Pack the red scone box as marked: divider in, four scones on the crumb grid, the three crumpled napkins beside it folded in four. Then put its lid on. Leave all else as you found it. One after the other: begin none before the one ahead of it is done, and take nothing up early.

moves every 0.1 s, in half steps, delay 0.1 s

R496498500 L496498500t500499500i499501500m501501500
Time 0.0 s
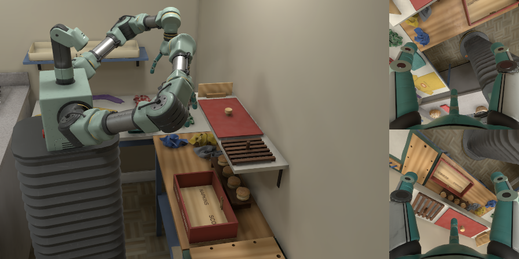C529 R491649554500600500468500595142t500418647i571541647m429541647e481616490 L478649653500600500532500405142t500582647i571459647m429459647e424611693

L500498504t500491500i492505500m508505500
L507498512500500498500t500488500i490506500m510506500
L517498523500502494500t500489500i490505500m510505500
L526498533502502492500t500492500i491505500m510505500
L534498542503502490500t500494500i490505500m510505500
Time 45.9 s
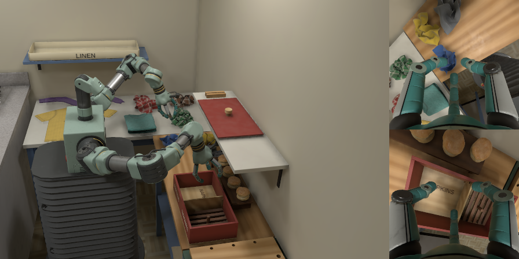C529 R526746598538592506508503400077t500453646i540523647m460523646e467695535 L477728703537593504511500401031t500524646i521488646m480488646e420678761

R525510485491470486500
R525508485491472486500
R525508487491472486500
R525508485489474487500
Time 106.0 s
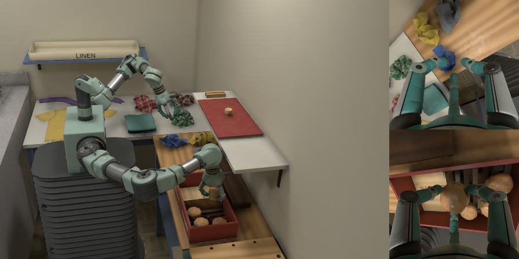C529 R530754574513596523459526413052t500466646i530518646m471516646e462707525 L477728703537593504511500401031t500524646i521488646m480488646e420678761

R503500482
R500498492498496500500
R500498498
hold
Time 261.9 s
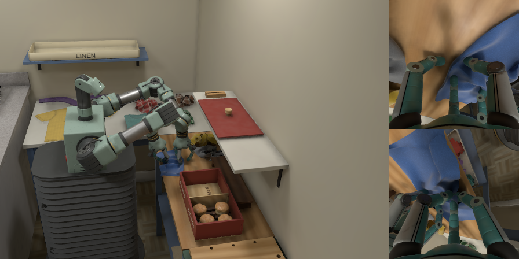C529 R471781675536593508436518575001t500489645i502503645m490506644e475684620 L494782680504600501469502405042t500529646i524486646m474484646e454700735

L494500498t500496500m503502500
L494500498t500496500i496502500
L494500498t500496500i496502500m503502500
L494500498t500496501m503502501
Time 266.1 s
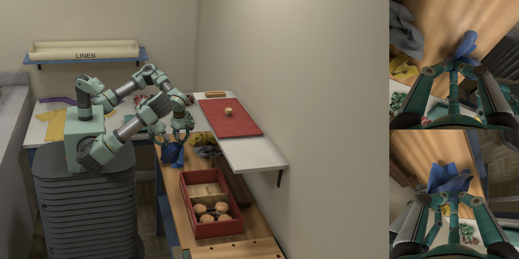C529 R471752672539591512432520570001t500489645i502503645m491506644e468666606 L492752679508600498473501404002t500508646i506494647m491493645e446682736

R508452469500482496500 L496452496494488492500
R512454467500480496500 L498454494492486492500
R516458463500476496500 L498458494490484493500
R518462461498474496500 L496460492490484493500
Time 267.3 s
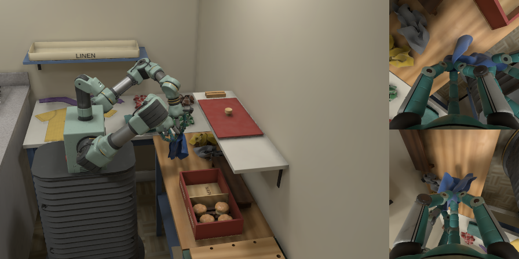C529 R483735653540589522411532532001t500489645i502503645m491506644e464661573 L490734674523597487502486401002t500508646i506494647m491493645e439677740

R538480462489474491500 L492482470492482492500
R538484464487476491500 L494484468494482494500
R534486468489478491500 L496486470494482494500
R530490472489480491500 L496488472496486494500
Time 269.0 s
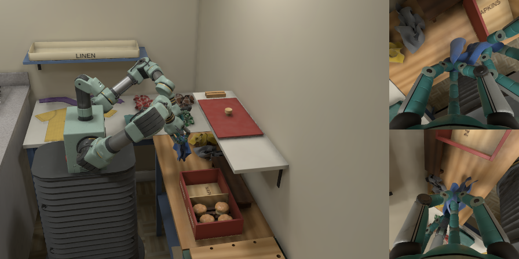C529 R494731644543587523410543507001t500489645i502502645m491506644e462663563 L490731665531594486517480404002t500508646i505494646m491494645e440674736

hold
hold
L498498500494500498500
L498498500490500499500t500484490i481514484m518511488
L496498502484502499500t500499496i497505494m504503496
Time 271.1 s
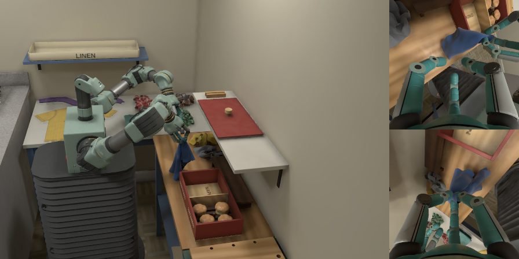C529 R494729645541588525410543498001t500489645i502502645m491506644e462663562 L483726681527579444524438425034t500525647i522487647m478488647e423697768

R485468515490456497500e494494498 L466480576475490511500
R485466515488454497500 L466480576473490510500
R485466517490454497500 L466482576471492510500e422538544
R485466517490454497500 L466480574468492508500
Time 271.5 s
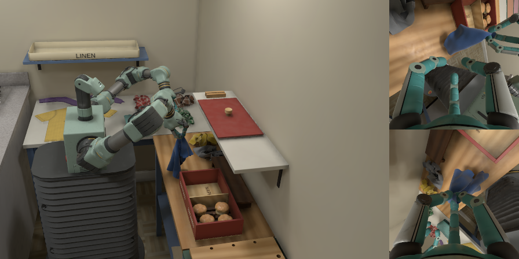C529 R492725647537588528413544476000t500489645i502502645m491506644e460662562 L478723693526572435532431435034t500525647i522487647m478488647e413702775

R485466519490454495500 L466482572466492508500
R487468521490454495500 L466484572466492506500
R487468523490454493500 L466486574466492508500
R485468525492456492500 L466490576466492508500
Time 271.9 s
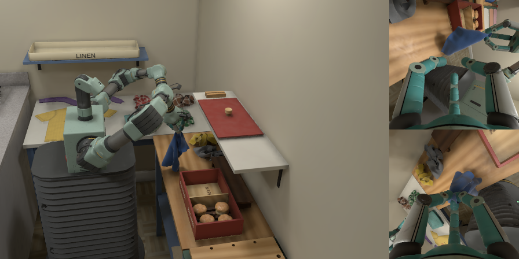C529 R489719652530590532427544448000t500489645i502502645m491506644e461661563 L472720707526558423539420454034t500525647i522487647m478488647e396711783

R485468525494454492500 L470494578464492508500
R484468527493454490500 L472498578460494508500
R486468527493454490500t500518489 L476500577458496508500
R484468531493454490500 L480500571461498510500
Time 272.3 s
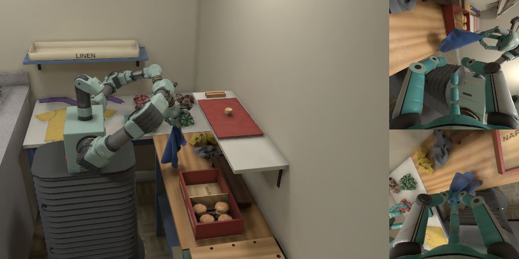C529 R486713657525590536446544428000t500489645i502502645m492506644e461660566 L467719721527541413545414474034t500525647i522487647m478488647e384718786

R486468531494454492500 L486500565466498508500
R484470533494454492500 L491500551472498506500
R486470533493454490500 L494500536480498505500
R484472533493454490500 L495498518488498503500
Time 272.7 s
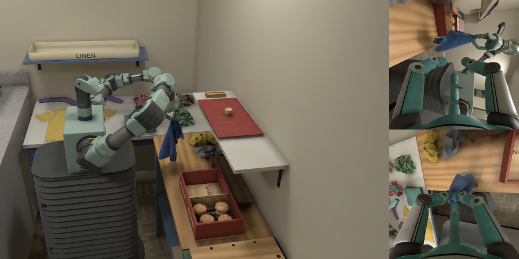C529 R484709662520590538467543416000t500489645i502502645m492506644e462660570 L465719731527525407549413491034t500525647i522487647m478488647e381720786

R486474531493454490500
R486478531493454490500
R488480529493454490500
R488482529495454490500
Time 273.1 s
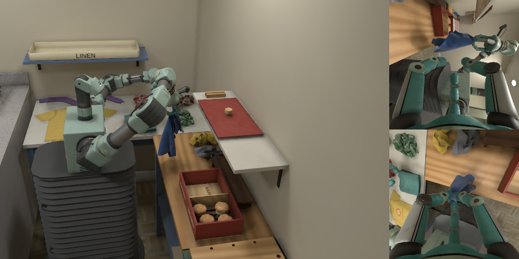C529 R482704669514591539497539408000t500489645i502502645m492506644e463660577 L465719734528520406550413496034t500525647i522487647m478488647e379721786

R488482529497454488500
R490484529497454488500
R490486529497456488500
R492486529497456488500
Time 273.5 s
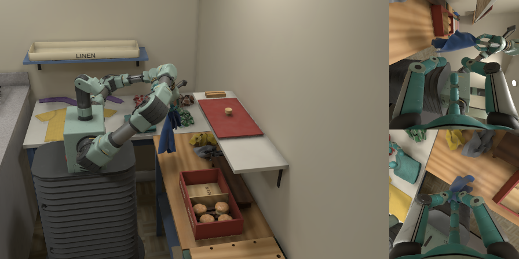C529 R480702674510591540521537409000t500489645i502502645m492506644e464660581 L465719734528521406550413496034t500525647i522487647m478488647e379721786

R492488529499454488500
R494486528499454488500
R493488526499454488500
R493490524497454488500
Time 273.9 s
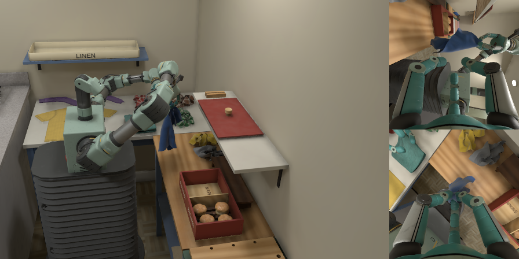C529 R479700679505591540547533418000t500489645i503502645m492506644e466661587 L465719734528521406550413496034t500525647i522487647m478488647e379721786

R493490522497454488500
R495490520497454488500
R495490518499454488500
R495494516499456488500
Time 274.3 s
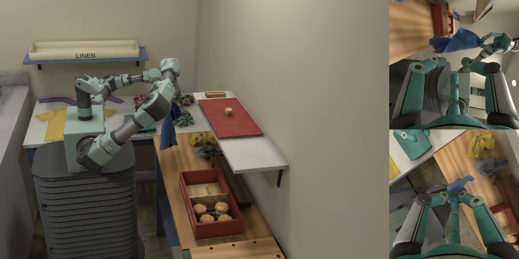C529 R478699684500592539572527436000t500489645i503502645m492507644e466662594 L465719734528521406550413496034t500525647i522487647m478488647e379721786

R495494514499456486500
R495494512501456486500
R495494510501454484500
R495494510501454484500
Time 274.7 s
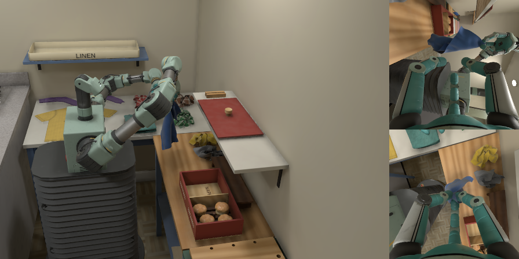C529 R478698687497592539587521455000t500489645i503502645m493507644e467663597 L465719733528521406550413496034t500525647i522487647m478488647e379721786

R497494510501454484500
R496494508501456486500
R496496506501458486500
R496496504501470490500
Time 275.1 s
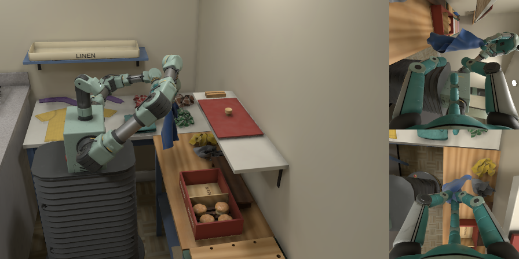C529 R477697689495592538597513480000t500489645i503502645m493507644e467663600 L465719734528521406550413496034t500525647i522487647m478488647e379721786

hold
hold
hold
hold
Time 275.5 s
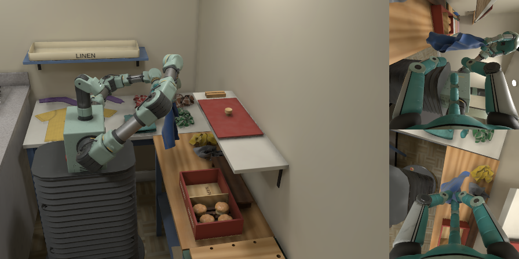C529 R477697690494592538599509494000t500489645i503502645m493507644e467664601 L465719734528521406550413496034t500525647i522487647m478488647e379721786

hold
R498498494 L498496496
L498496494
hold
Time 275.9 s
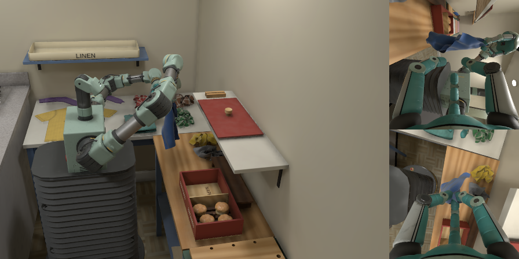C529 R477697690494592538599509493000t500489645i503502645m493507644e467664601 L465719733528521406550413496034t500525647i522487647m478488647e379721786

R498498494
hold
hold
hold
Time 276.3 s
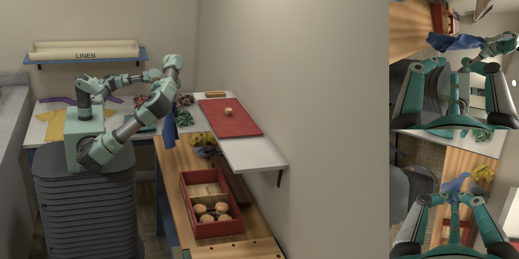C529 R477697689494592538599509493000t500489645i503502645m493507644e467664600 L465719733528521406550413496034t500525647i522487647m478488647e379721786

R498498500500488496500
R498496500500478492500
R498496502500474492500
R498496500500480492500
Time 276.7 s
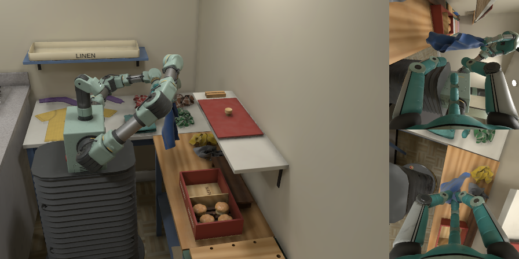C529 R477697689494593537600507499000t500489645i503502645m493507644e467664601 L465719733528521406550413496034t500525647i522487647m478488647e379721786

R498498498500488496500
hold
hold
hold
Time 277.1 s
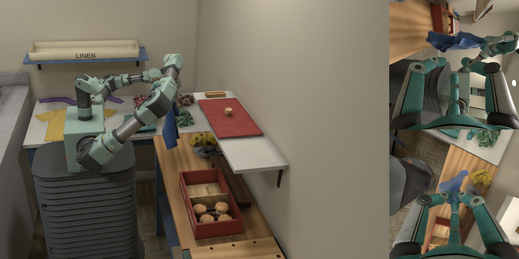C529 R477697690493593536600504508000t500489645i503502645m493507644e467664602 L465719733528521406550413496034t500525647i522487647m478488647e379721786

hold
hold
hold
hold
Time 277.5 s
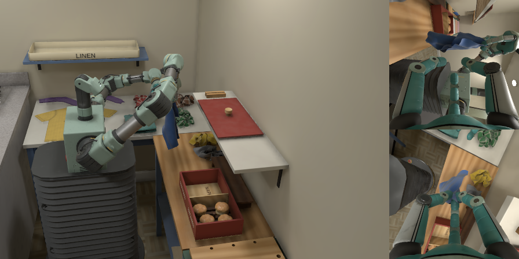C529 R477697690493593536600504508000t500489645i503502645m493507644e467664602 L465719733528521406550413496034t500525647i522487647m478488647e379721786

hold
hold
hold
hold
hold
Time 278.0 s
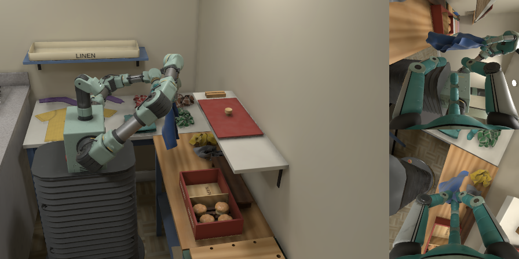C529 R477697690493593536600504508000t500489645i503502645m493507644e467664602 L465719733528521406550413496034t500525647i522487647m478488647e379721786

hold
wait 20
R498498498502496498500 L502496494498502504500
R498498498502492496500 L504496492498504508500
R498498496502488494500 L505494490497508512500
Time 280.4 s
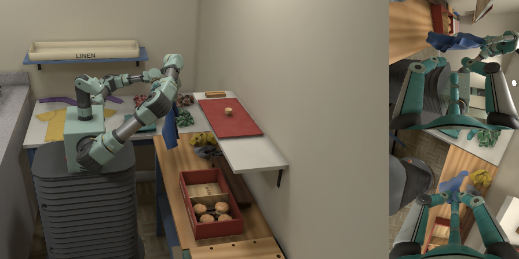C529 R477697690493593536600504508000t500489645i503502645m493507644e467664602 L465719733527520406550414496034t500525647i522487647m478488647e380721786

R498496496502484494500 L507492490495508516500
R498496496502480492500 L509490487493510520500
R498496498502476492500 L509490485493512524500
R498498498501476490500 L509490485493512524500
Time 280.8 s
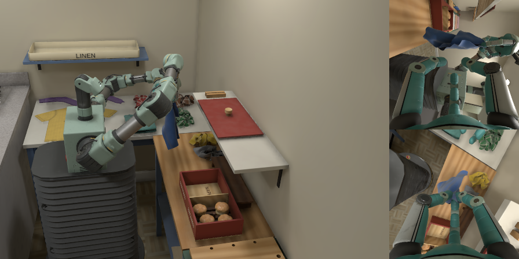C529 R477697690493593537598500519000t500489645i503502645m493507644e467664602 L466718731520520404559419496034t500525647i522487647m478488647e387721785

R498498498501476490500 L511490485493512524500e550490491
R498498496503476490500 L511490483491512525500
R498498496503474490500 L511488483491514525500
R498498496503474490500 L509490483491514527500
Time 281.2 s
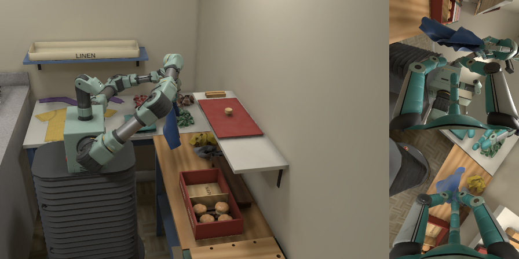C529 R477697690493593537594494533000t500489645i503502645m493507644e468665602 L468716729510518402570429494034t500525647i522487647m478488647e394719784

R498498496501476490500 L511490485493512524500
R498498498501478490500 L509490485493510522500
R498496498502480492500 L509490487495510520500
R498496498502484494500 L505492488495508516500
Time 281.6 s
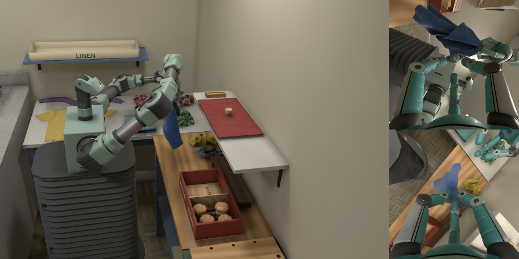C529 R477697690494593537588488546000t500489645i503502645m493507644e468665602 L470715727500514401579440492034t500525647i522487647m478488647e401719782

R498498496502488496500 L504494492497506512500
L502496492
R498498496500496498500
hold
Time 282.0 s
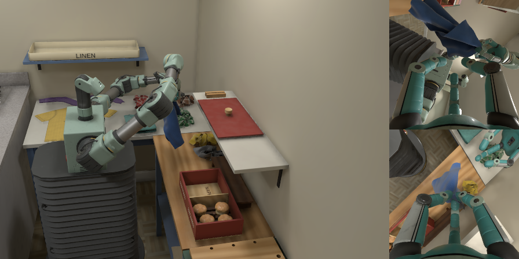C529 R477697690493593537584486552000t500489645i503502645m493507644e468665602 L471714726496512401583445490034t500525647i522487647m478488647e403719781

hold
hold
hold
hold
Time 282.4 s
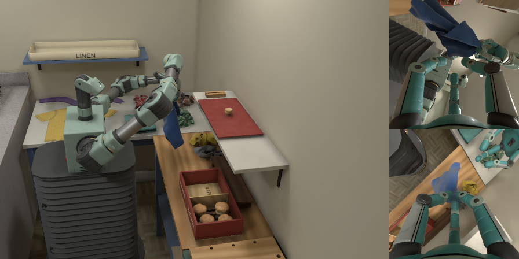C529 R477697690493593537584485552000t500489645i503502645m493507644e468665602 L471714726496512401583445490034t500525647i522487647m478488647e403719781

hold
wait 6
L493498490500498498500t500502500i501499500m499499500
L491498484498494494500
L486500473497490490500
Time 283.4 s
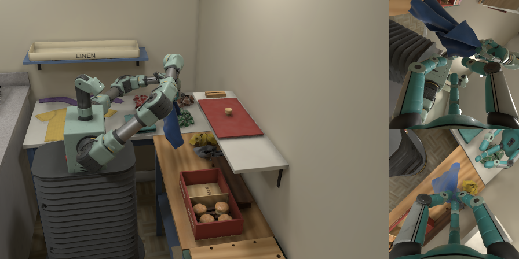C529 R477697690493593537584486552000t500489645i503502645m493507644e468665602 L470715725497512401583444491036t500526647i523487647m478487647e402719782

L484502465495486486500m499499500
L484504457495482484500
L485506451495480484500
L491504448497484488500
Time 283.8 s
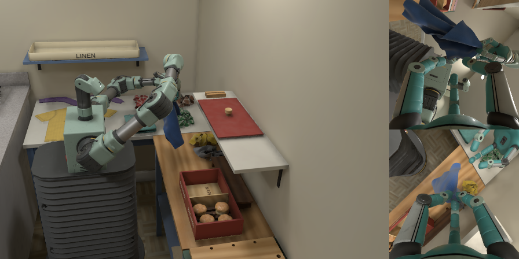C529 R477697690493593537584485552000t500489645i503502645m493507644e468665602 L468715719508509401578437500038t500527647i523486647m477486647e394721784

L497504446
L501502446
L503502446
L503500450
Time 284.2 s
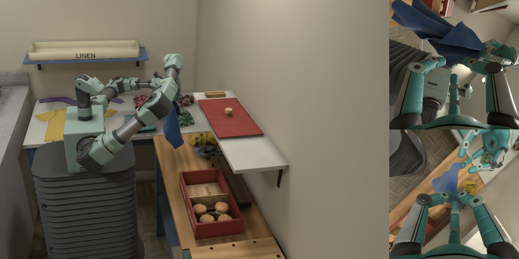C529 R477697690493593537584486552000t500489645i503502645m493507644e468665602 L468716710511508401576435504038t500527647i523486647m477486647e394722784

L505500456e520498493
L504498466e518492493
L503498474e516496497
L501498484e510500497
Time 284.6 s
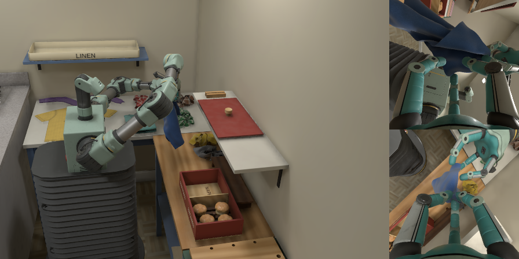C529 R477697690493593537584485552000t500489645i503502645m493507644e468665602 L469717704511508401576435504038t500527647i523486647m477486647e396721784

hold
hold
hold
hold
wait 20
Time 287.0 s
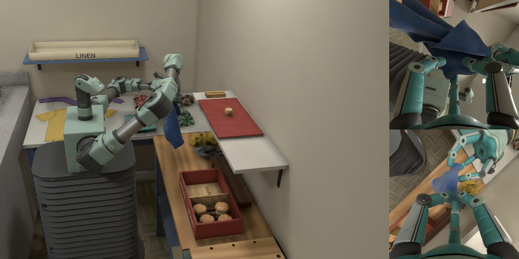C529 R477697690493593537584485552000t500489645i503502645m493507644e468665602 L470717703512508401576435504038t500527647i523486647m477486647e397722784

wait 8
Lt500496500i497502500m503502500
Lt500494500i495503500m505503500
hold
Lt500494500i495503500m505503500
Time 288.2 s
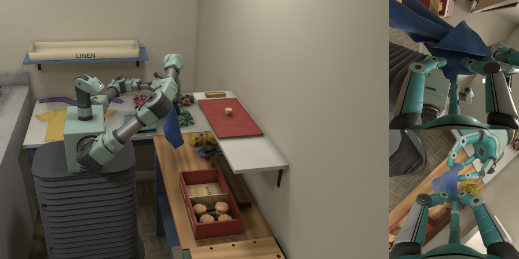C529 R477697690493593537584485552000t500489645i503502645m493507644e468665602 L470717703512508401576435504030t500523647i520488647m480488647e397722784

Lt500494500i495503500m505503500
Lt500494500i495503500m505503500
Lt500494500i495503500m505503500
Lt500494500i495503500m505503500
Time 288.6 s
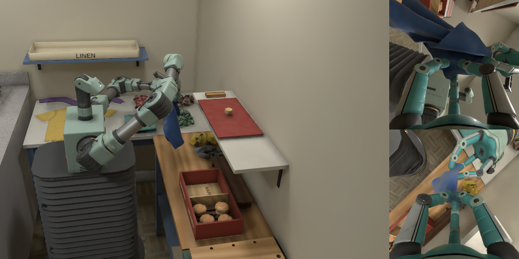C529 R477697690493593537584485552000t500489645i503502645m493507644e468665602 L470717703512508401576435504017t500516647i515491647m485491647e397722784

Lt500494500i495503500m505503500
Lt500494500i495503500m505503500
Lt500494500i495503500m505503500
Lt500494499i495503499m505503499
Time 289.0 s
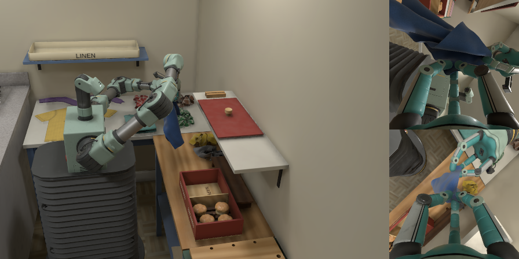C529 R477697690493593537584485552000t500489645i503502645m493507644e468665602 L470717703512508401576435504004t500508647i509494647m491494647e397722784

Lt500494499i495504499m506503499
Lt500493499i494504499m506504499
Lm502502499
Lt500498498i493504498
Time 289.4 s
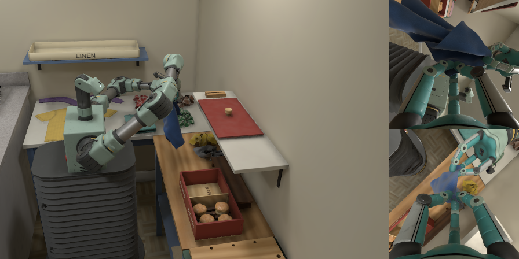C529 R477697690493593537584485552000t500489645i503502645m493507644e468665602 L470717703512508401576435504000t500506649i507496648m492494649e397722784

Lt500488494i487507492m514510492
Lt500481488i478513483m525516483
Lt500474484i470517475m532519475
hold
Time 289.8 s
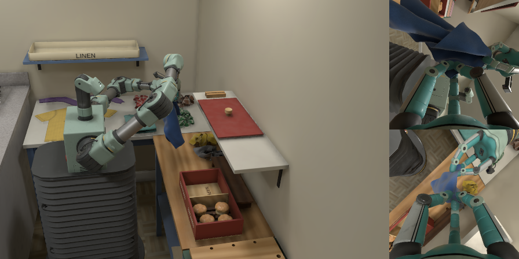C529 R477697690493593537584485552000t500489645i503502645m493507644e468665602 L470717703512508401576435504000t500505648i506497648m492495649e396721784

Lt500475484
hold
hold
hold
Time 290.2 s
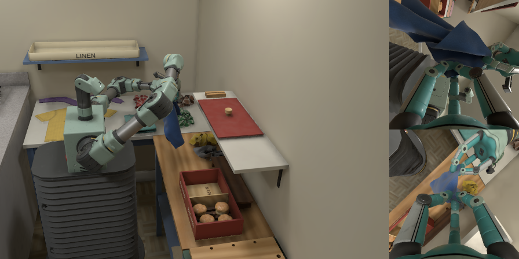C529 R477697690493593537584485552000t500489645i503502645m493507644e468665602 L470717703512508401576435504000t500504648i506496648m492496648e397722784

hold
hold
hold
hold
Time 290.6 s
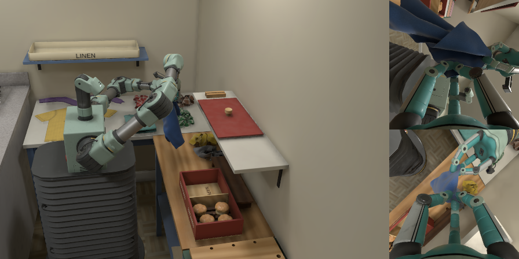C529 R477697690493593537584485552000t500489645i503502645m493507644e468665602 L470717703512508401576435504000t500504648i506496648m492496648e397722784

hold
hold
hold
hold
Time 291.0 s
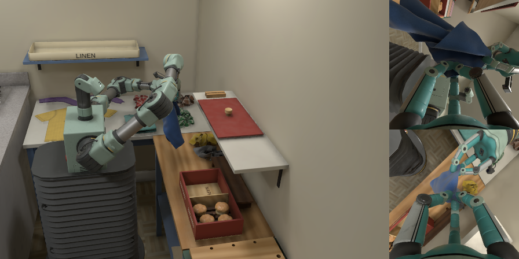C529 R477697690493593537584485552000t500489645i503502645m493507644e468665602 L470717703512508401576435504000t500504648i506496648m492496648e397721784

Rt500517490i478487482m519487486
Rt500509494i488493490m510491492
Rt500495499i507504498m495500499 Li471518475
Rt500486501i519511501m486506502
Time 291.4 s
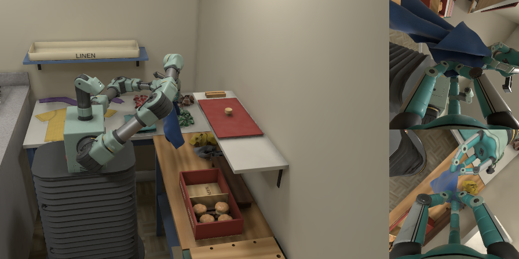C529 R477697690493593537584485552001t500488645i503501645m492507644e468665602 L470717703512508401576435504000t500504648i506496648m492496648e397721784

Rt500485502i520513502m484507503
Rt500489502i517510503
Rt500496501i507504502m495503502
hold
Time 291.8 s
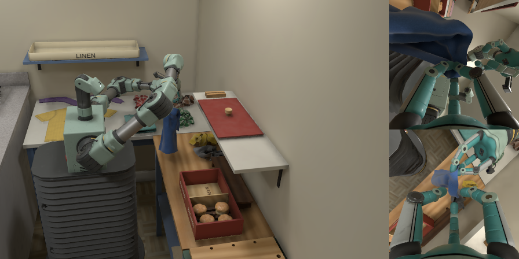C529 R477697690493593537584485552036t500473646i523513646m478513646e468665602 L470717703512508401576435504000t500504648i506496648m492496648e397722784

Rt500501500i499500500
Rm500499500
hold
hold
